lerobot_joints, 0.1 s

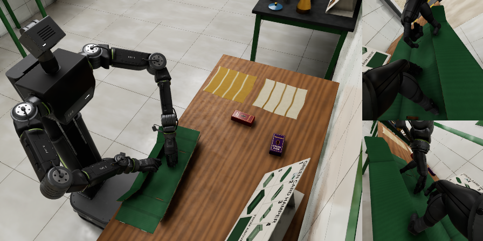R joints 74 34 -119 103 -8 -28 92, 479 -20 848, 20 21 -96, 67 68 29, 36, tips 20 5 92, 13 72 94, 6 36 62, -8 34 56, -18 33 51. L joints 72 37 -111 87 81 -21 -9, 505 88 815, 1 0 -100, -48 88 0, 81, tips 12 11 103, 18 -89 104, 3 -89 106, -11 -90 102, -24 -88 86. Torso joints 781. Base. Camera 1017 -612 2075, -34 56 -75, 89 45 -7
{"right_j1.pos": 73.6, "right_j2.pos": 34.4, "right_j3.pos": -118.7, "right_j4.pos": 103.3, "right_j5.pos": -7.7, "right_j6.pos": -28.5, "right_j7.pos": 92.2, "right_grip.pos": 45, "right_thumb_x.pos": 19.5, "right_thumb_y.pos": 5.2, "right_thumb_z.pos": 91.6, "right_index_x.pos": 12.8, "right_index_y.pos": 71.6, "right_index_z.pos": 93.6, "right_middle_x.pos": 5.6, "right_middle_y.pos": 36.4, "right_middle_z.pos": 62.1, "right_ring_x.pos": -8.4, "right_ring_y.pos": 33.7, "right_ring_z.pos": 55.6, "right_little_x.pos": -18.0, "right_little_y.pos": 32.8, "right_little_z.pos": 50.5, "left_j1.pos": 71.6, "left_j2.pos": 36.6, "left_j3.pos": -110.6, "left_j4.pos": 86.9, "left_j5.pos": 80.8, "left_j6.pos": -21.4, "left_j7.pos": -9.2, "left_grip.pos": 100, "left_thumb_x.pos": 12.2, "left_thumb_y.pos": 11.0, "left_thumb_z.pos": 103.0, "left_index_x.pos": 17.7, "left_index_y.pos": -89.3, "left_index_z.pos": 104.1, "left_middle_x.pos": 3.3, "left_middle_y.pos": -88.9, "left_middle_z.pos": 106.0, "left_ring_x.pos": -10.5, "left_ring_y.pos": -90.1, "left_ring_z.pos": 102.1, "left_little_x.pos": -23.6, "left_little_y.pos": -87.9, "left_little_z.pos": 85.7, "t1.pos": 780.6, "forward.pos": 0.0, "left.pos": 0.0, "turn_left.pos": 0.0}

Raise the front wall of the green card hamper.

{"right_j1.pos": 70.2, "right_j2.pos": 33.5, "right_j3.pos": -116.5, "right_j4.pos": 99.2, "right_j5.pos": -11.4, "right_j6.pos": -26.6, "right_j7.pos": 93.2, "right_grip.pos": 42, "right_thumb_x.pos": 12.5, "right_thumb_y.pos": 8.2, "right_thumb_z.pos": 94.6, "right_index_x.pos": 13.0, "right_index_y.pos": 70.8, "right_index_z.pos": 93.6, "right_middle_x.pos": 5.6, "right_middle_y.pos": 36.4, "right_middle_z.pos": 62.1, "right_ring_x.pos": -8.4, "right_ring_y.pos": 33.7, "right_ring_z.pos": 55.7, "right_little_x.pos": -18.0, "right_little_y.pos": 32.8, "right_little_z.pos": 50.1, "left_j1.pos": 71.5, "left_j2.pos": 35.6, "left_j3.pos": -110.8, "left_j4.pos": 85.5, "left_j5.pos": 83.6, "left_j6.pos": -22.7, "left_j7.pos": -11.7, "left_grip.pos": 100, "left_thumb_x.pos": 12.2, "left_thumb_y.pos": 10.9, "left_thumb_z.pos": 103.1, "left_index_x.pos": 17.7, "left_index_y.pos": -89.0, "left_index_z.pos": 104.3, "left_middle_x.pos": 6.9, "left_middle_y.pos": -80.8, "left_middle_z.pos": 107.9, "left_ring_x.pos": -10.5, "left_ring_y.pos": -90.1, "left_ring_z.pos": 102.1, "left_little_x.pos": -23.6, "left_little_y.pos": -87.9, "left_little_z.pos": 85.7, "t1.pos": 779.0, "forward.pos": 0.0, "left.pos": 0.1, "turn_left.pos": 0.0}
